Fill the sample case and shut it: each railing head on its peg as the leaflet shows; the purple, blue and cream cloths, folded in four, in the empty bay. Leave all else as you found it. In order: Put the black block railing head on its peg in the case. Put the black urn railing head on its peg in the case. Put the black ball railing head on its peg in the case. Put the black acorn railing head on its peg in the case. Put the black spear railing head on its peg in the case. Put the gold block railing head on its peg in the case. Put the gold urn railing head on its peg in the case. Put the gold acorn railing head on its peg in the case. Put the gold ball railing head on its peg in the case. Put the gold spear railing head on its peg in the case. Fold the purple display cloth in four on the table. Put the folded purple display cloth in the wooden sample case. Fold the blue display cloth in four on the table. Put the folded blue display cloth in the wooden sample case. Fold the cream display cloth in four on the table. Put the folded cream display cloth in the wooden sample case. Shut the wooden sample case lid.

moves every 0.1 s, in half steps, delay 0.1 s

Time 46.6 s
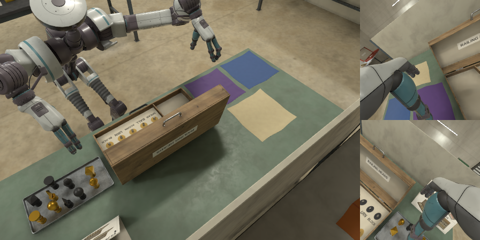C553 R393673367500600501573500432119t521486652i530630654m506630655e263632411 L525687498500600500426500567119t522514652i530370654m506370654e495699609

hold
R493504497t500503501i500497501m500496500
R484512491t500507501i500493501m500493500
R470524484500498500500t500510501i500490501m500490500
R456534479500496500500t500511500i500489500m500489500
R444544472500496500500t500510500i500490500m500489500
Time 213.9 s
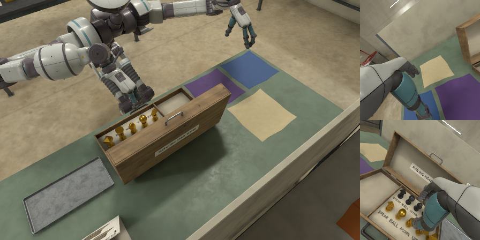C553 R436708439501600500569500428056t521520653i530596655m506597654e303665444 L573686524500600500433500574119t522514652i530370654m506370654e552699636

R479500482500498500500 B502518497
R479500480 B502518497
R479502478 B502518497
R479500480 B502518497
R479498482500498500500 B502518497
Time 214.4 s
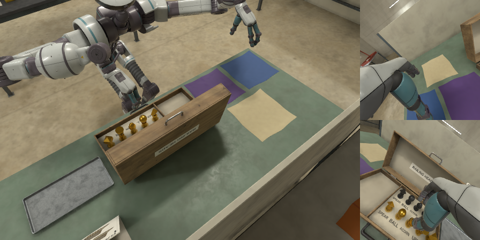C553 R436708439501600500569500427056t521520653i530596655m506597654e303669453 L580687527500600500434500575119t522514652i530370654m506370654e561699640

R477498483 B502518496
R477500481e483522506 B502518496
R479500480 B502518497
R479500480500498502500 B501517497
R479500482 B501517496
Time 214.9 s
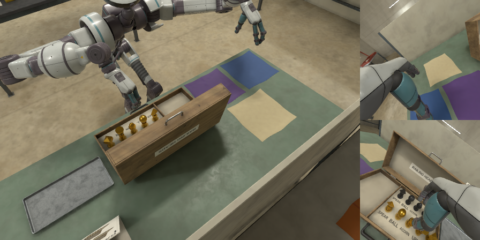C553 R436708439501600500568500427056t521520653i530596655m506597654e304674462 L587686530500600500435500576119t522514652i530370654m506370654e569699643

R477500483498498500500 B502518496
R477500481 B502518497
R479502482 B502518497
R479502482 B502517497
R479500482500498500500 B502517497
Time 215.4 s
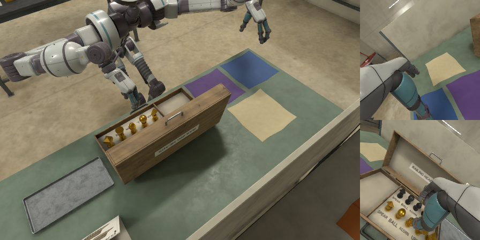C553 R436708439500600500569500427056t521520653i530596655m506597654e305678471 L593687534500600500435500576119t522514652i530370654m506370654e577699647

R479498480 B502517497
R479498480 B501517497
R479498482 B501517496
R480500484500498500500 B502517497
R479500482 B502516497
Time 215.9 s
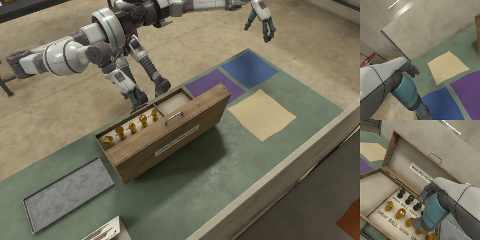C553 R436708439500600500569500427056t521520653i530596655m506597654e307682479 L600687536500600500436500577119t522514652i530370654m506370654e585699650

R481502482 B502516497
R482502484 B502516497
R480500484500498500500 B501516497
R480498484 B501516497
R480500484 B502516497
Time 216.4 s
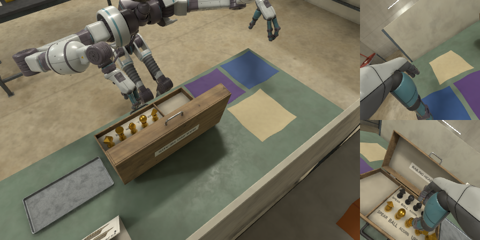C553 R436708439500600500569500427056t521520653i530596655m506597654e310685487 L606687539500600500437500578119t522514652i530370654m506370654e593699652

R482500484 B502515497
R483502481 B501515497
R482500484500498500500 B501515497
R482498486 B502515497
R482498486 B502514497
